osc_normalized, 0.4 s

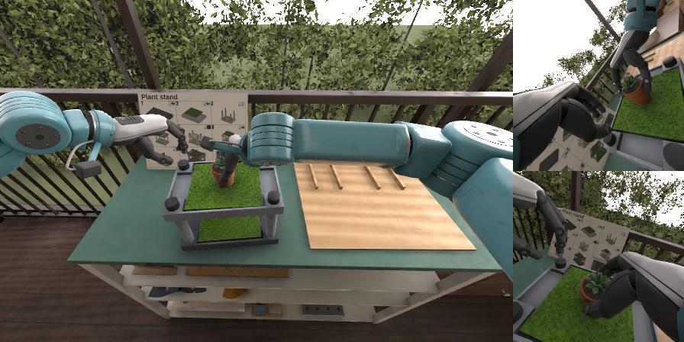R 490 81 228, 2 48 -88, 100 -1 2, 48, tips 15 14 124, 24 78 126, 6 76 125. L 500 192 272, 27 -22 -94, -70 63 -35, 24, tips 15 -28 124, 24 -66 125, 6 -66 125. Base. Head 0 44. Camera 140 0 559, 72 0 -69, 0 -100 0

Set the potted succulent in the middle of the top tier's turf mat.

[0.000, -0.005, 0.009, 0.000, 0.000, 0.000, -0.07, -0.002, -0.049, 0.002, 0.003, 0.044, 0.007, 0.001, 0.040, 0.006, 0.000, 0.000, 0.000, 0.000, 0.000, 0.000, -0.35, -0.001, 0.138, 0.001, 0.000, -0.140, 0.001, 0.000, -0.144, 0.000, 0.000, 0.000, 0.000, 0.000, 0.000]
